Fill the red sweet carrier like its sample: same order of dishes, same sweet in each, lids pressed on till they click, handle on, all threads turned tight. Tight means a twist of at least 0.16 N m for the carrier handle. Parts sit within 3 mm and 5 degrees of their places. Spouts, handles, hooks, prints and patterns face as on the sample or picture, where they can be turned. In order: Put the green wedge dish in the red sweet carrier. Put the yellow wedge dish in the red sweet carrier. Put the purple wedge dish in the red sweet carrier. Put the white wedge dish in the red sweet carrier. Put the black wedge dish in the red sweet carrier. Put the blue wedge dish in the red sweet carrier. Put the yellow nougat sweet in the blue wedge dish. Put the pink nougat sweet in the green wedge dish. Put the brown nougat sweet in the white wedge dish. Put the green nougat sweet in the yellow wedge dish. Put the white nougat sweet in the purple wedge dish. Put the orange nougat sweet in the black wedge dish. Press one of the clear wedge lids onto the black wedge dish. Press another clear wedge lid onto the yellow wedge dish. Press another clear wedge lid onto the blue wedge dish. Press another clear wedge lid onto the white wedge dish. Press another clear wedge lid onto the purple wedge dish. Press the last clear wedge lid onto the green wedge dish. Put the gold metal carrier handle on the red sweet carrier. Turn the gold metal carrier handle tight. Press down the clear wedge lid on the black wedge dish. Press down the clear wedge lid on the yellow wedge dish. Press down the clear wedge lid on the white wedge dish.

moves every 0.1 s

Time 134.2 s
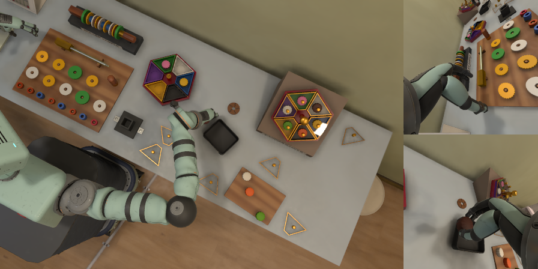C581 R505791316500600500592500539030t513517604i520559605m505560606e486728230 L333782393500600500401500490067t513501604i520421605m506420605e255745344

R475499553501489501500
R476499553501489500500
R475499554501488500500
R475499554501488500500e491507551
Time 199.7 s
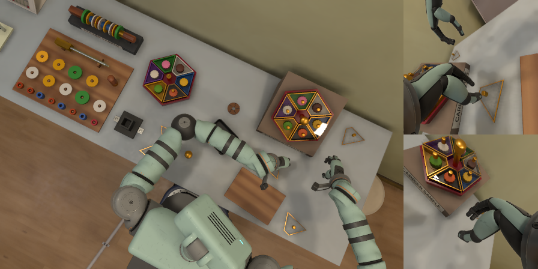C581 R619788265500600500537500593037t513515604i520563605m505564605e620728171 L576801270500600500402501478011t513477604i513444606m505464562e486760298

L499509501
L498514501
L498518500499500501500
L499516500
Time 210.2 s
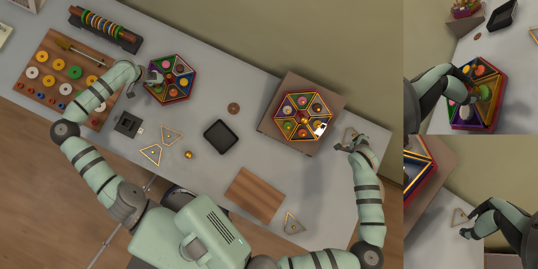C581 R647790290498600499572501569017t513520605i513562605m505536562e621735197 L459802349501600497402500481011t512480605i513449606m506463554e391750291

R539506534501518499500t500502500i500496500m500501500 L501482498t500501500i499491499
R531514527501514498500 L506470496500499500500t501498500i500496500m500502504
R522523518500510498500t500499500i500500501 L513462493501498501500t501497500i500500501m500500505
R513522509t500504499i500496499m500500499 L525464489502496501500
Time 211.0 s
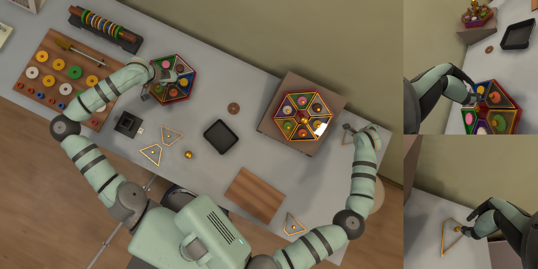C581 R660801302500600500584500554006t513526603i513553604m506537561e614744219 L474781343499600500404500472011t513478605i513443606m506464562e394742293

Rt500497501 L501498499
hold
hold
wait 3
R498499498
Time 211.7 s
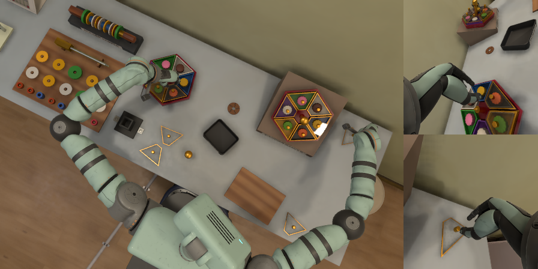C581 R660801302500600500584500554011t513523604i513556605m506537563e614744219 L474781344500600500404500472011t513478605i513443606m506464562e394742293

hold
hold
hold
R499503498
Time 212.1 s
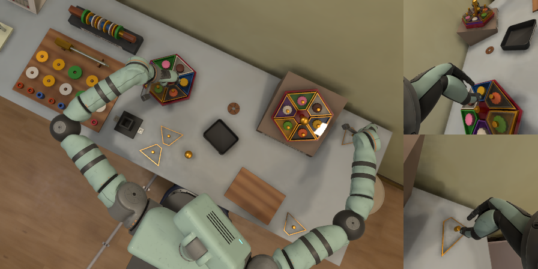C581 R660801301500600500584500554011t513523604i513556605m506537563e615744219 L474781344500600500404500472011t513478605i513443606m506464562e394742293

R499509497
R500515497
R500518497
R499515497
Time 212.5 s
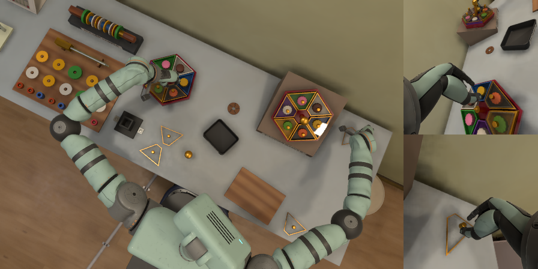C581 R660808301500600500584500554011t513523604i513556605m506537563e615747219 L474781344500600500404500472011t513478605i513443606m506464562e394742293

R499511498
R499505499
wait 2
Rt500503500i500499500
Rt500505500i500496500
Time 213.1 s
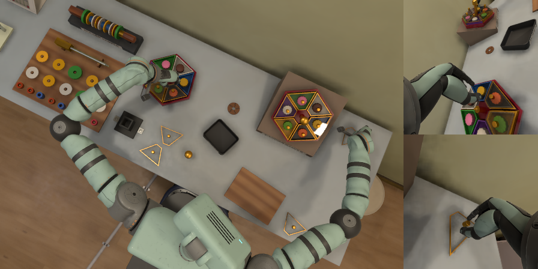C581 R660811301500600500584500554010t513524604i513556605m506537563e614749219 L474781344500600500404500472011t513478605i513443606m506464562e394742293

Rt500505500
Rt500505500i500496500
Rt500504500i500496500
Rt500504500i500496500
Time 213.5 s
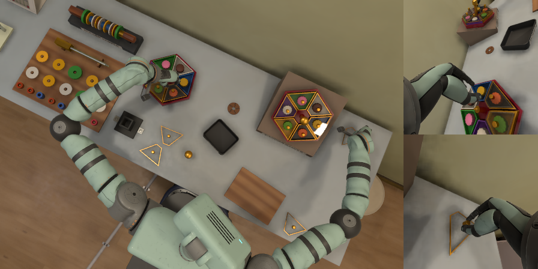C581 R660811301500600500584500554003t513529605i513552605m506537563e614749219 L474781344500600500404500472011t513478605i513443606m506464562e394742293

Rt500502499i500499499
Rt500506498i501495498m500500498
Rt501510496i502490496m500500497
Rt501511496i502489496
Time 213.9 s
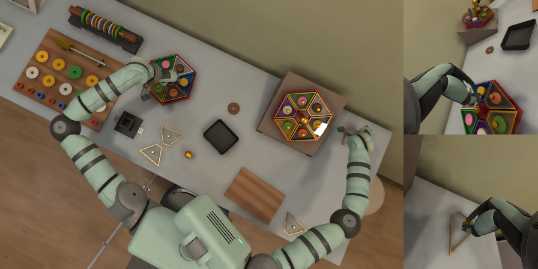C581 R660811301500600500584500554001t513530604i513551605m506537560e614749219 L474781344500600500404500472011t513478605i513443606m506464562e394742293

Rm500500497
hold
Rm500500497
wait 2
R499491498i501490497m500500497
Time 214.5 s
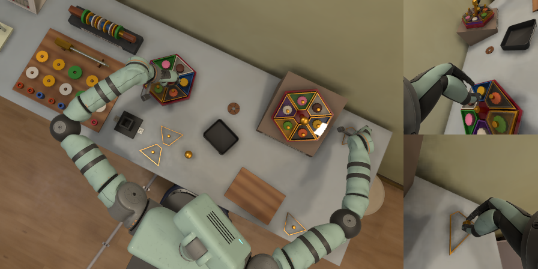C581 R660810301500600500584500554001t513530604i513551605m506537557e614749219 L474781344500600500404500472011t513478605i513443606m506464562e394742293

R499481498
R499468499
R497458497500499500500m500500498
R488454488500493500500e508475481
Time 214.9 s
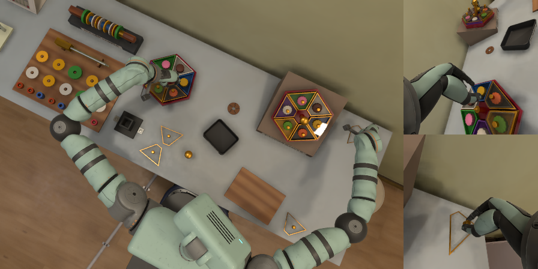C581 R659796300500600500583500556001t513530604i513551605m506537554e616743217 L474781344500600500404500472011t513478605i513443606m506464562e394742293

R478457477500487500500e512471464
R468471467500481500500
R461484460500476501500
R458491457500474501500
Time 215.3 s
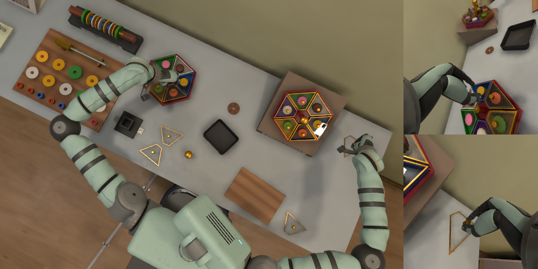C581 R644785285501600501562499578001t513530604i513551605m506537553e621733196 L474781343500600500404500472011t513478605i513443606m506464562e394742293

R457494457499474501500
R457493458499474501500
R457493459499474501500
R460493462499476502500
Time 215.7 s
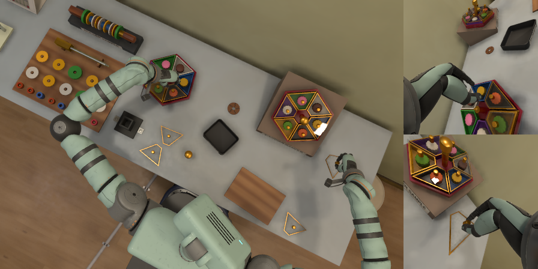C581 R625782268501600501528499596001t513530604i513551605m506537553e621729173 L474781344500600500404500472011t513478605i513443606m506464562e394742293

R466494466499479502500
R475496475499485501500
R484497484500490501500
R492498492
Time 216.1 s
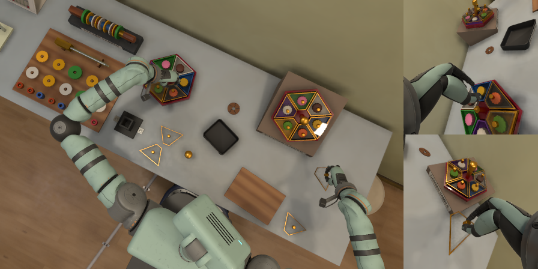C581 R616781258501600501509499600001t513530604i513551605m506537553e618726162 L474781343500600500404500472011t513478605i513443606m506464562e394743293

hold
R499499499
hold
hold
B499506500
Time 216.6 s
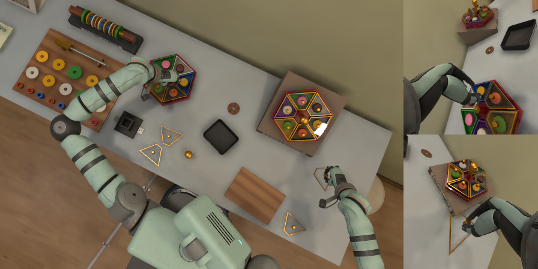C581 R616781258500600500508500600001t513530604i513551605m506537553e618726162 L474781344500600500404500472011t513478605i513443606m506464562e394742293

B497516500
B496528500
B494539500
B493548500
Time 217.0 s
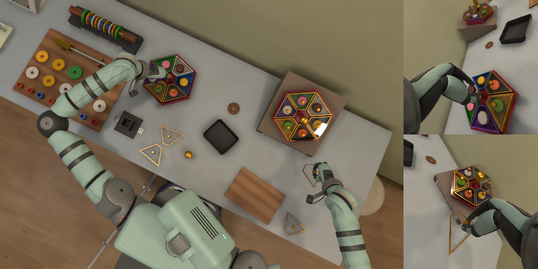C581 R602781263500600501508499600001t513530604i513551605m506537553e607726166 L461781348500600500404500472011t513478605i513443606m506464562e383742297

B492554500
B491559500
B490562500
B490564500
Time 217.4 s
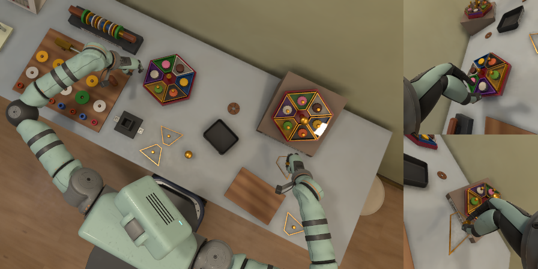C581 R578780269500600501509499600001t513530604i513551605m506537553e582726173 L437780355500600500404500472011t513478605i513443606m506464562e359743305

B490565502
R493503513498499499500 B491562501
B494555497
B496546497
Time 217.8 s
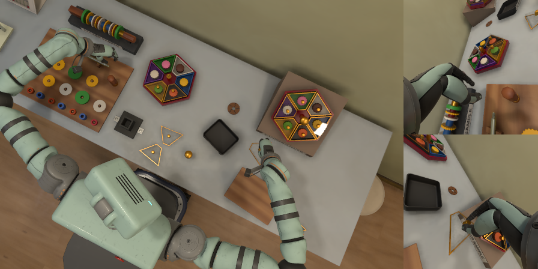C581 R552783284501600498508502600001t513530604i513551605m506537553e558726185 L410786370501600497404500472011t513478605i513443606m506464562e332743313

B494536501
B493523501
B496510500
hold
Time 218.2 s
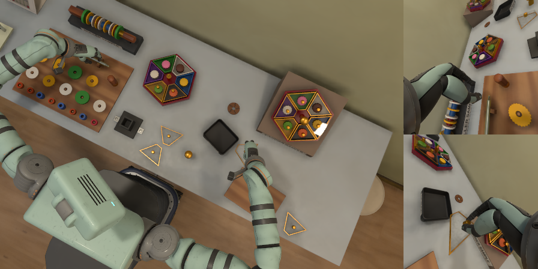C581 R544781280500600501508499600001t513530604i513551605m506537553e545726185 L403780366500600501404500472011t513478605i513443606m506464562e322742318

hold
hold
hold
hold
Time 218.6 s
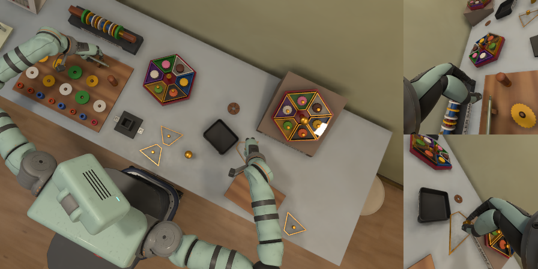C581 R543781282500600500508500600001t513530604i513551605m506537553e546726186 L402781368500600500404500472011t513478605i513443606m506464562e322742317

hold
hold
R501500501
hold
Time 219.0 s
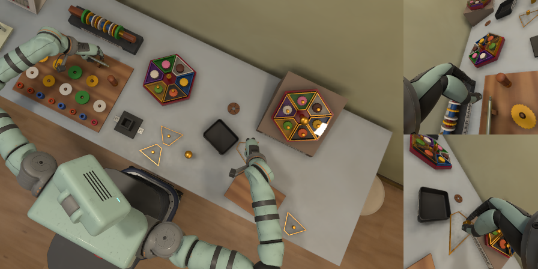C581 R544781282500600500508500600001t513530604i513551605m506537553e546726186 L402782368500600500404500472011t513478605i513443606m506464562e322743318

hold
R494498504
R490500511500499500500
R482501521500498500500
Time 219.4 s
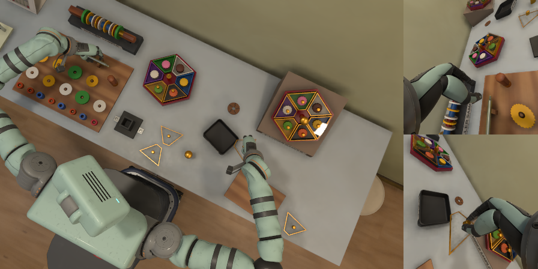C581 R541782286500600500507500600001t513530604i513551605m506537553e547727189 L402781367500600500404500472011t513478605i513443606m506464562e322742318

R475502530500498500500t500509497i502489496m500501500
R469502537500497500500
R465501541501496500500
R463502542501496500500
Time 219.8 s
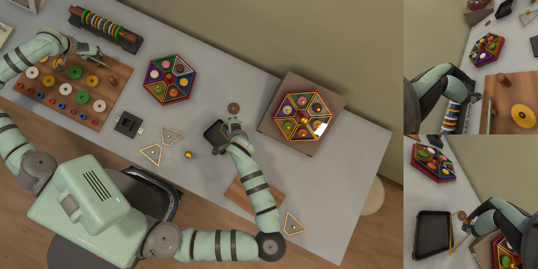C581 R527783303500600500502500600002t513530604i513551605m506538553e550731207 L402781368500600500404500472011t513478605i513443606m506464562e322742318

R463502542500497500500e496507555
R463502543501497500500e491506555
R463502543501496500500
R463502542501496500500
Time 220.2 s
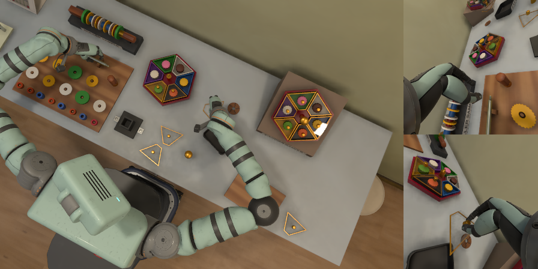C581 R511785323500600499497501600002t513530604i513551605m506538553e547734231 L402781368500600500404500472011t513478605i513443606m506464562e322742317

R464502542501497500500
R464502543501497500500
R464503543501496500500
R464504542501496500500
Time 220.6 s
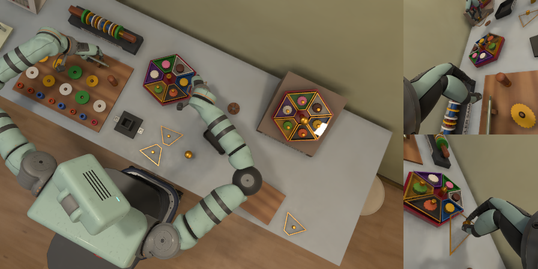C581 R495787343500600499491501600002t513530604i513551605m506538553e536737252 L402781368500600500404500472011t513478605i513443606m506464562e322742317

R466506540501497500500
R473516531501498500500
R482525521501498500500
R492524510
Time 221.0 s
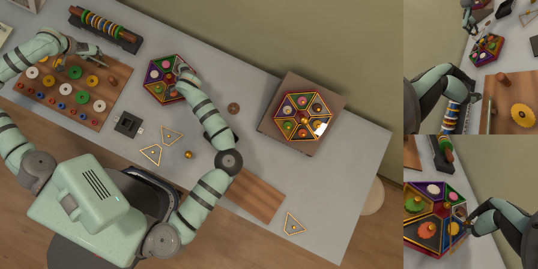C581 R484795356500600499488501599002t513530604i513550605m506538553e523744266 L402782368500600500404500472011t513478605i513443606m506464562e322742317

R500517502e495510504
R502509498
hold
R500498499501500500500
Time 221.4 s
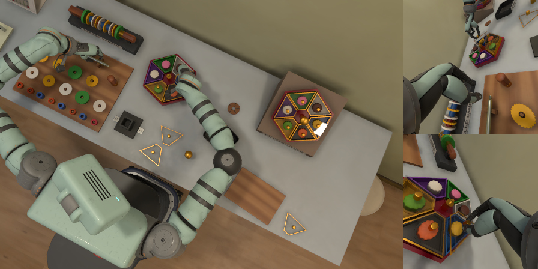C581 R484799356500600500488500599002t513530604i513550605m506538553e522746267 L402781368500600500404500472011t513478605i513443606m506464562e322742317

R500498499
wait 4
R501498498
hold
R501498499
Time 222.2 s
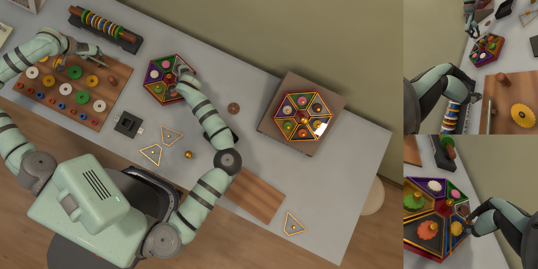C581 R485799356500600500488500599002t513530604i513550605m506538553e522746267 L402781368500600500404500472011t513478605i513443606m506464562e322742317

Rt502510497
R501498498
hold
hold
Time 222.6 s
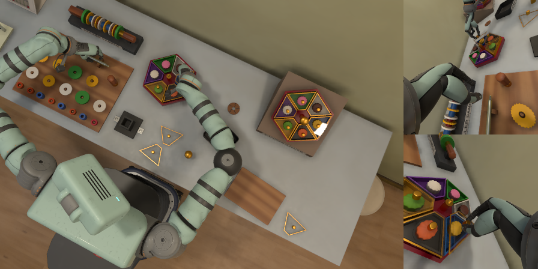C581 R485799356500600500488500599002t513530604i513550605m506538553e522746267 L402781368500600500404500472011t513478605i513443606m506464562e322742317

R501503498500501501500
R501507497
R501508497500500501500
R500506497
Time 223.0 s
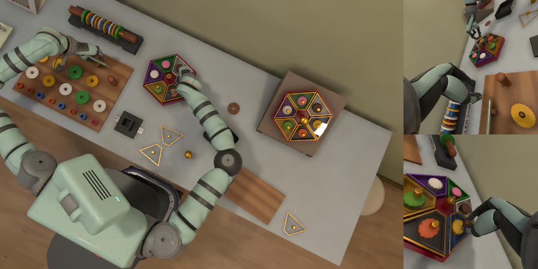C581 R485802355499600500488500599002t513530604i513550605m506538553e522748267 L402781368500600500404500472011t513478605i513443606m506464562e322742317

R500503498
hold
hold
hold
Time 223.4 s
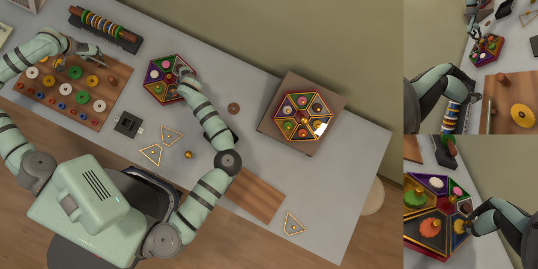C581 R485802355499600500488500599002t513530604i513550605m506538553e522748267 L402781368500600500404500472011t513478605i513443606m506464562e322742317

R500497498
R500493498
R500489499
R500489499
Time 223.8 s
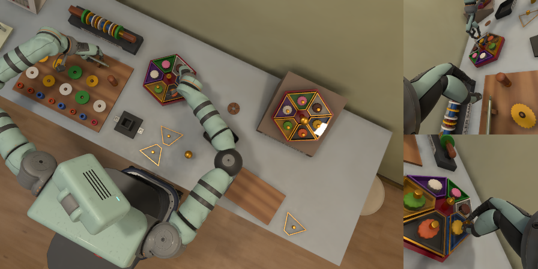C581 R485800355499600500488500599002t513530604i513550605m506538553e523747267 L402781368500600500404500472011t513478605i513443606m506464562e322742317

R500492498
hold
hold
hold
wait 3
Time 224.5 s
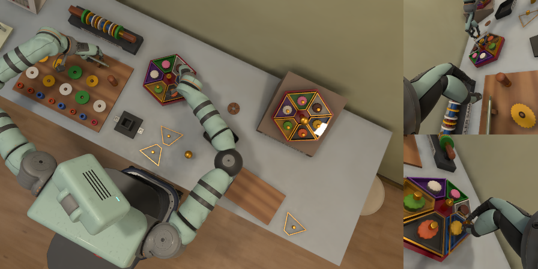C581 R485799355499600500488500599002t513530604i513550605m506538553e523746267 L402781368500600500404500472011t513478605i513443606m506464562e322742317

R500503498501499499500
R499507498501497498500
R499508498
R500507499
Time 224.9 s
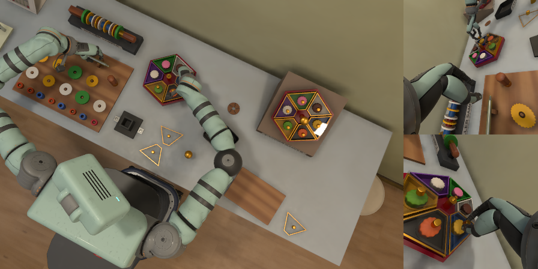C581 R485802355500600500486500599002t513530604i513550605m506538553e523748267 L402781368500600500404500472011t513478605i513443606m506464562e322742317

R500504499
R500500498
hold
hold
R501503499
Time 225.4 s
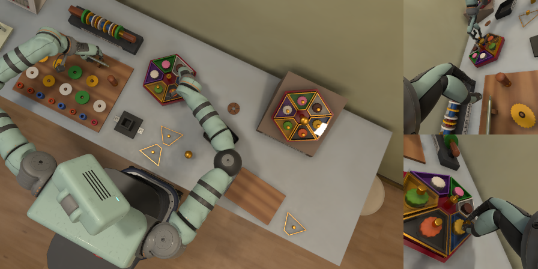C581 R485803355500600500486500599002t513530604i513550605m506538553e522749267 L402781368500600500404500472011t513478605i513443606m506464562e322742317

R501507499
R500511498
R501514499
hold
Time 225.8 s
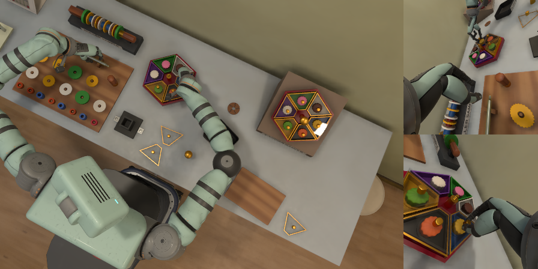C581 R485803355500600501486499599001t513531604i513551605m506538553e522750267 L402781367500600500404500472011t513478605i513443606m506464562e322743318

R501513499
hold
hold
R501506499
